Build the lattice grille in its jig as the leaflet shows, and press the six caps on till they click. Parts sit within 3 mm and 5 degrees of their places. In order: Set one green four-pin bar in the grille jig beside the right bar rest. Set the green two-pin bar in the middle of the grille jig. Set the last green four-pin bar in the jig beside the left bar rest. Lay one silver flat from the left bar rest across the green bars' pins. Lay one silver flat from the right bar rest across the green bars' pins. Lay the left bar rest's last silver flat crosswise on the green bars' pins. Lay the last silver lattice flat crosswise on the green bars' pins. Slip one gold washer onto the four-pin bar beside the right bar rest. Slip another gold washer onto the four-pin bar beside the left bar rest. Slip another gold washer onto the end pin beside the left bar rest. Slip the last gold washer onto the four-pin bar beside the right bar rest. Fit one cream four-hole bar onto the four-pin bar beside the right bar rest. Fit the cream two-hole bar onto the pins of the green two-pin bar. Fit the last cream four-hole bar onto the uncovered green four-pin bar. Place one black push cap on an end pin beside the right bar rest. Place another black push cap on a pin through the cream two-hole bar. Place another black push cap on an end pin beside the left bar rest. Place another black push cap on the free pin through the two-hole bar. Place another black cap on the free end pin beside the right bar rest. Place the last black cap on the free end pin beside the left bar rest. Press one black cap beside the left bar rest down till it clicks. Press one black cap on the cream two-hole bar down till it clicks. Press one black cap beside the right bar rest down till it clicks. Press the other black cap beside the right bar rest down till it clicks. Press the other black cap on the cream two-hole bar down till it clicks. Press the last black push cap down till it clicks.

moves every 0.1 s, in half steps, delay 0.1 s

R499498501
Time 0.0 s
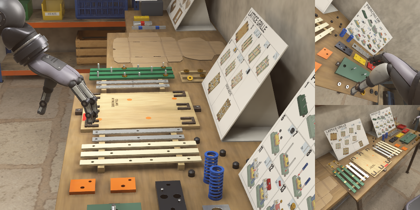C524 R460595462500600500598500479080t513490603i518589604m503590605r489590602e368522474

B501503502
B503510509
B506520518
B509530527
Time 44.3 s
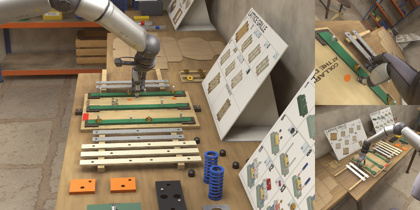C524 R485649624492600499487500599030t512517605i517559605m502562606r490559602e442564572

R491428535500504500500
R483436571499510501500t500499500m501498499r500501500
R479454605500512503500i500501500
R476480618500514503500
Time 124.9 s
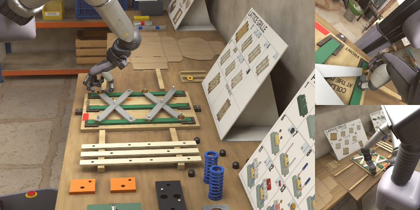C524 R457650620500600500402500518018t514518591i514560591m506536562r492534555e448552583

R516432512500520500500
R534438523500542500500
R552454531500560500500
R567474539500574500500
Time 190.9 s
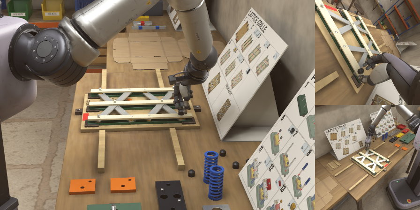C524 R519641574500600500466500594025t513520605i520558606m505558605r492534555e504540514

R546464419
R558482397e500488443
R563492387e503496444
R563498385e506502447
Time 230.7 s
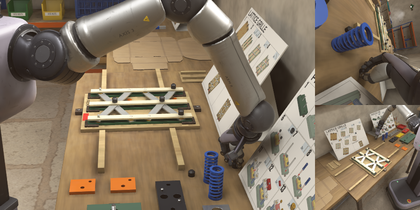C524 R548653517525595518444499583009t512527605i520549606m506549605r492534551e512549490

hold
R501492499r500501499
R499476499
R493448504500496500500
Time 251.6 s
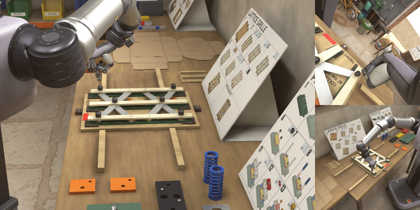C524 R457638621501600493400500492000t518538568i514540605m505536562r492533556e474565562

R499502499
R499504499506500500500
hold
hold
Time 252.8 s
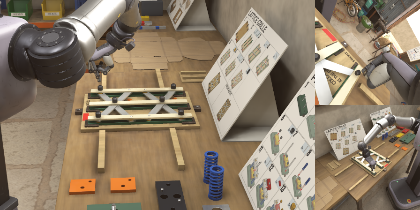C524 R457639621500600500400500492000t518537568i514541605m505536562r492533556e476562560

R501528499
R504526499
R504524499i500499500
R507522499
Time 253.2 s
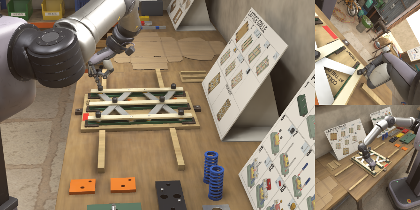C524 R457642621500600500400500492000t518537568i514541605m505536562r492533556e476565561

R507522499
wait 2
R504508499
R502494496
R505476488
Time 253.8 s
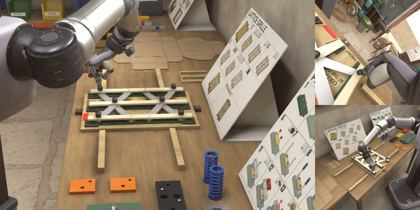C524 R457642621500600500400500492000t518537568i514541605m505536562r492533556e476565561

R513462472
R529462442i500499500
R545476412e546426446
R556490394e553430436
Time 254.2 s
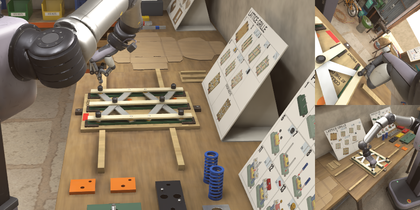C524 R459638617500600500400500492000t518537568i515540604m505536562r492533556e479559557

R557498393i500501500e552442435
R544510415
R529522442
R515530468i500499500
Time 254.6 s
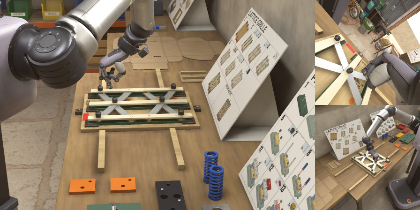C524 R468637600500600500400500492000t518537568i515540604m505536562r492533556e487548547

R508532488i500498500
R504530496i500499500
R504526499i500501500
R506524500
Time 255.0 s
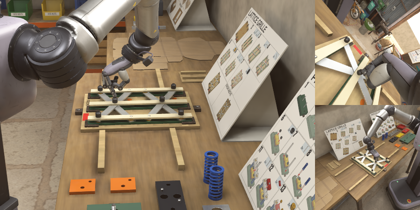C524 R470642597500600500400500492000t518537568i515539604m505536562r492533556e490550546

hold
Ri500502501
hold
Ri499503501
Ri499503501
R504516499
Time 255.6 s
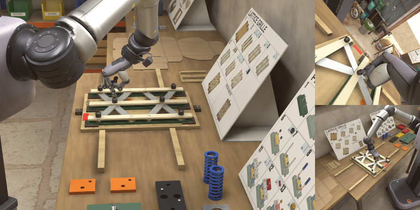C524 R470642597500600500400500492000t518537567i515538604m505536562r492533556e490551546

R501502499i499504501
R496488493
R491470481i499504501
R480462456i499504501
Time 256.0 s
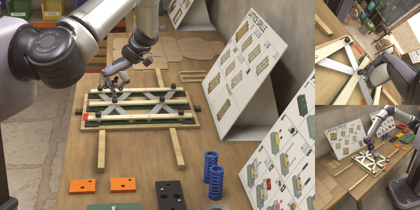C524 R470641596500600499400500492000t518537567i515539604m505536562r492533556e490550546

R469468423i500501500
R461484396e508442440
R456494384e508446437
R461504396i500501500e508462449
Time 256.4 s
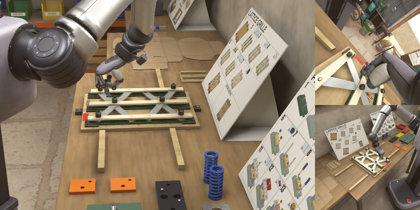C524 R465637581501600500400501492000t518537567i515538604m505536562r492533556e491539536

R470516422e510482469
R481526452i500501500
R491532478i499502501
R499532493
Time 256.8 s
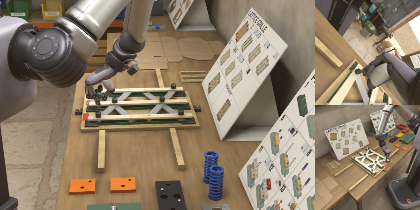C524 R461640571500600500400500492000t518537567i515538604m505536562r492533556e492537532

R501530499i500501501
R506524500
Ri500503501
R508522500i499505502
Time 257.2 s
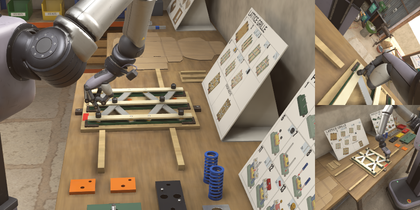C524 R460642571500600500400500492000t518537568i515536603m505536562r492533556e493539533

hold
Ri499506502
Ri499506502
R506520500
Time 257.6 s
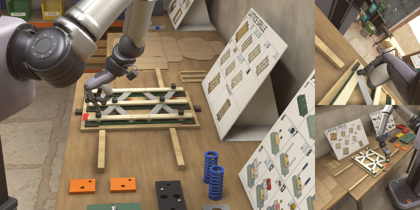C524 R460642571500600500400500492000t518537567i515537603m505536562r492533556e493539533

R503508500i499508502
R501492501
R511476501500504500500i498508503
R527462503500512500500
R558464505500524500500i500501500
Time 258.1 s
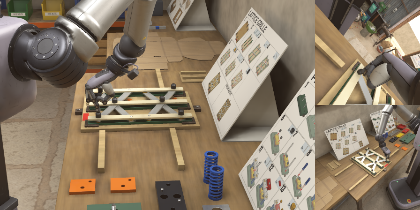C524 R461641571500600499400500493000t518537567i514541605m505536562r492533556e493538532

R586478506500536500500i501497499
R610492509500544500500e532506458
R623498511500548500500i500496499e532510461
R625500511501550499500
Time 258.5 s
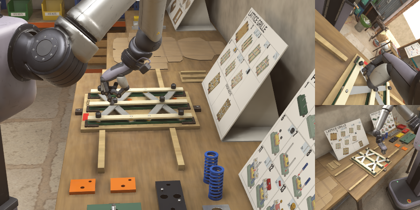C524 R474637572500600500401500510000t518537567i515542605m505536562r492533556e497537525

R625500511501550499500i500499500
R625498511501550499500
R625500511499550499500
R623500511499548499500
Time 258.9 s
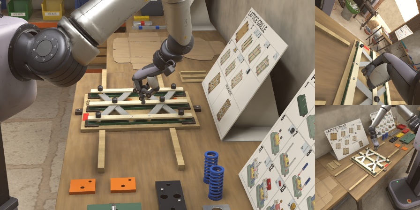C524 R495637574500600500407499538000t518537567i515540604m505536562r492533556e502540519

R613502509499544499500
R589510506500536497500
R561520505501524499500
R531530502501514499500
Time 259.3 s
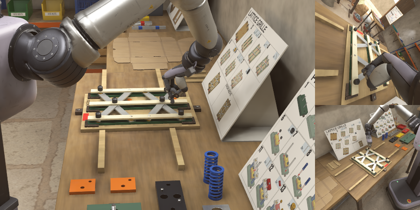C524 R514637575500600500420500560000t518537567i515540605m505536562r492533556e506544516

R514532501e509522510
R506530497
R504526496
R503524495
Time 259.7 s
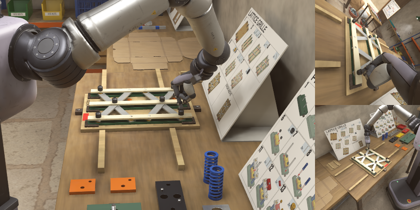C524 R518642576500600501424500565000t518537567i515539604m505536562r492533556e508548517

Ri500502501
hold
Ri499503501
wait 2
R502508496
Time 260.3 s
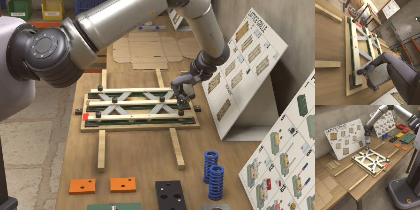C524 R518642575500600501424499565000t518537567i515539604m505536562r492533556e508548518

R499494501i499504501
R492478512497502500500
R481464527497508500500
R463464557500518500500
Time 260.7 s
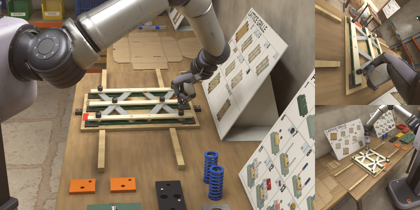C524 R518641576500600500425500566000t518537567i514540604m505536562r492533556e508547517

R447476585500526500500i500502501
R442490603500532500500i500501501
R442500606500532500500
R451510584501526499500
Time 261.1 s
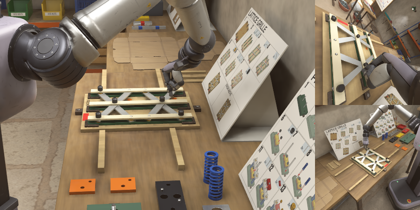C524 R511637590500600499435500576000t518537567i515540605m505536562r492533556e504544523

R466522555501518499500
R481530527
R492532509
R500530500
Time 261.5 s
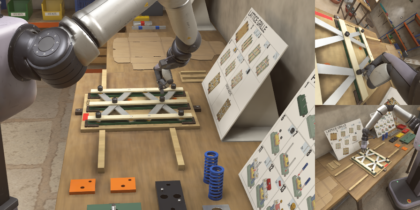C524 R506640599500600500443500582000t518537567i515539604m505536562r492533556e501546531

R502526496
Ri499502501
R503522495i499502501
hold
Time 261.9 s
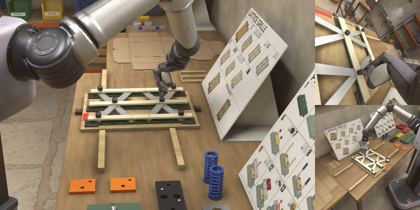C524 R505642599500600501443499582000t518537567i515538604m505536562r492533556e502548531

Ri499503501
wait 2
R502508496i499504501
R500494500e488488505
R504478513497504500500i499504501
R508464530500508500500i499504501
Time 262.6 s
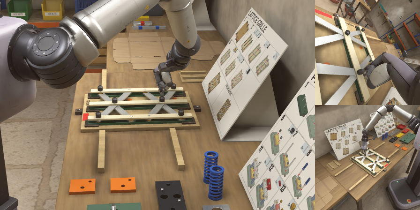C524 R506642599500600500443500582000t518537567i515539604m505536562r492533556e501548531

R518464562500518500500i499503501
R529476589500526500500i500502501
R538490611500532500500
R538498614501534499500i500499500
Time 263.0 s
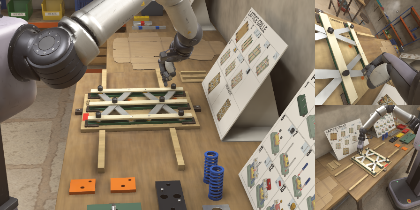C524 R509637610500600500452500588000t518537567i514541605m505536562r492533556e498548536

R529510592501528499500i500499500
R518522562501518499500
R510530529501510499500
R504532510
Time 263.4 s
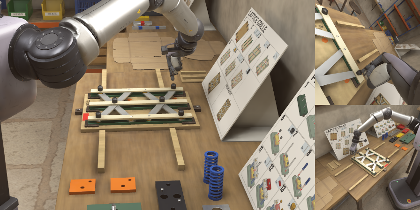C524 R514639624500600499465500594000t518537567i515540604m505536562r492533556e493557547

R501530499
R500524494
R502524493
R502522493
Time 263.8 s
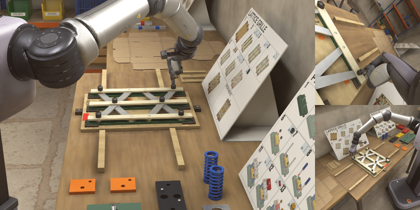C524 R515642625500600501467499594000t518537567i515539604m505536562r492533556e494561548

Ri500502501
hold
Ri499503501
hold
R500516494
R500506497i499504501
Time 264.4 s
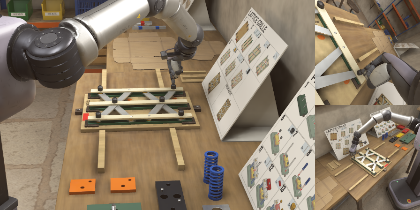C524 R515642625500600502467498594000t518537567i515539604m505536562r492533556e494561548

R500488500
R497466500
R496436490i499504501
R492410470i500502501e485422471
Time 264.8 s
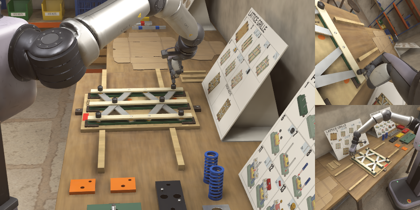C524 R515641625500600500467500594000t518537567i515540604m505536562r492533556e494560548

R489402443
R486404421i500501500
R487418410i500499500
R485432411
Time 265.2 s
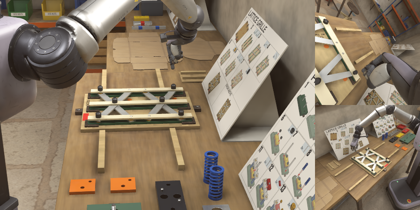C524 R514626618500600501467500594000t518537567i515541605m505536562r492533556e492546541

R486450424
R489464446
R492480467
hold
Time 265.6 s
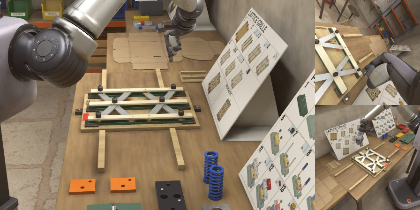C524 R512616605500600501467499594000t518537567i515540605m505536562r492533556e491534529

R497496494
hold
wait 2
Rt499500502i500503501
Rt499498515i499514503m500501510r500500504
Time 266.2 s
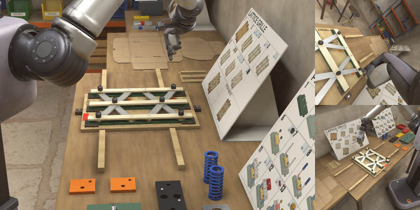C524 R512615603500600500467500594000t518537567i515540605m505536562r492533556e490533527

Rt497484532i500527504m499508527r499501520
Rt496464534i502541500m498532540r498523542
Rt496456521i503534498m499550531r498546542
Rt498468506i503523496m499544515r499554524
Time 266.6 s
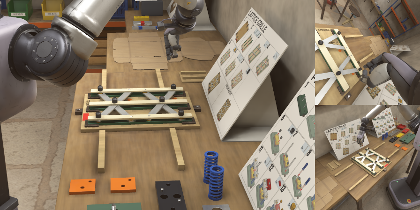C524 R512615603500600500467500594018t515524598i514565609m504545590r491535579e490533527

Rt499484498i502511497
Rt500493498i501506498m500509499r500517498
hold
hold
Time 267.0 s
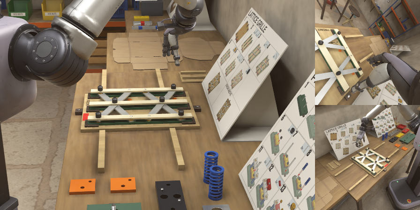C524 R512615603500600500467500594080t513492604i517586605m503588605r490588603e490533527

Rm500501500
hold
hold
hold
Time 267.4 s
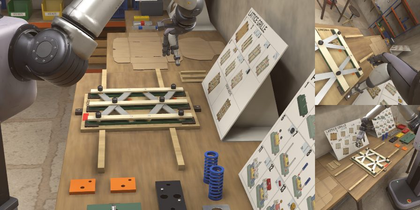C524 R512615603500600500467500594080t513489603i517587605m503590605r490590602e490533527

hold
hold
hold
hold
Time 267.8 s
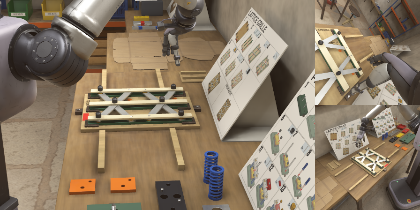C524 R512615603500600500467500594080t513489603i517587605m503590605r490590602e490533527

done
